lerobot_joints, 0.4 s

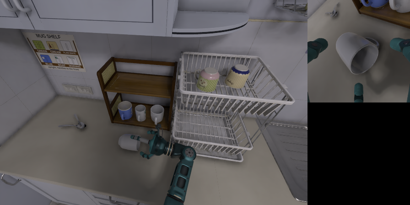R joints 25 13 86 100 -96 74, 532 51 88, 52 72 -46, 16 -61 -77, 114, tips 0 -65 152, 57 33 152, -56 33 152. Torso joints 672. Base. Head -1 41. Camera 114 -2 725, 75 -2 -66, -2 -100 0
{"j1.pos": 24.7, "j2.pos": 13.4, "j3.pos": 85.6, "j4.pos": 99.5, "j5.pos": -95.8, "j6.pos": 73.7, "grip.pos": 77, "thumb_x.pos": 0.0, "thumb_y.pos": -65.3, "thumb_z.pos": 152.0, "index_x.pos": 57.1, "index_y.pos": 33.0, "index_z.pos": 152.5, "middle_x.pos": -56.4, "middle_y.pos": 32.6, "middle_z.pos": 152.2, "t1.pos": 672.4, "forward.pos": 0.0, "left.pos": 0.0, "turn_left.pos": 0.0, "pan.pos": -1.3, "tilt.pos": 41.4}

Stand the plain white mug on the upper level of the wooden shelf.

{"j1.pos": 26.2, "j2.pos": 14.5, "j3.pos": 75.1, "j4.pos": 106.9, "j5.pos": -90.1, "j6.pos": 87.6, "grip.pos": 77, "thumb_x.pos": 0.0, "thumb_y.pos": -64.8, "thumb_z.pos": 152.0, "index_x.pos": 57.2, "index_y.pos": 33.2, "index_z.pos": 152.5, "middle_x.pos": -56.5, "middle_y.pos": 33.0, "middle_z.pos": 152.1, "t1.pos": 672.4, "forward.pos": 0.0, "left.pos": 0.0, "turn_left.pos": 0.0, "pan.pos": -1.3, "tilt.pos": 41.4}
